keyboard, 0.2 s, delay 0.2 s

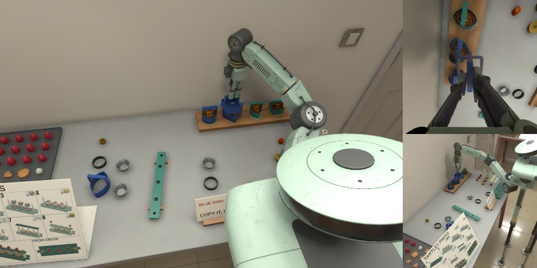R 144 760 883, -1 100 0, 34 0 -94, 12. Base. Camera 969, 1 76 65, 100 -1 0

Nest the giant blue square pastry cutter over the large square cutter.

> d46 w16 e2 x2
